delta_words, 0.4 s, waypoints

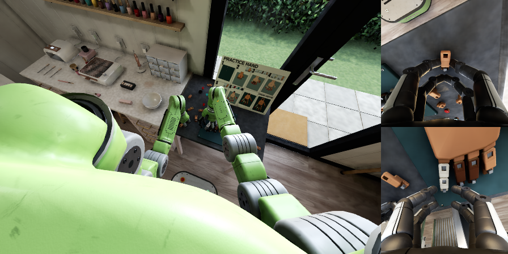R 103 752 375, -13 96 -24, 78 -5 -62, 27, tips 19 -21 146, 18 21 146, -18 21 147, -18 -21 147. L -44 776 419, 10 99 10, -70 0 72, 12, tips 19 15 146, 18 -13 146, -18 -5 146, -18 4 146. Base. Camera 798, 0 90 44, 100 0 0

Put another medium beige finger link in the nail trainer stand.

R right 3 up 11 near 3 cw 2 close 1t500500500i500500500m500501500r500499500 L right 2 up 12 near 1 cw 1 close 12t500479489i500530483m500529481r500471481 B500500500
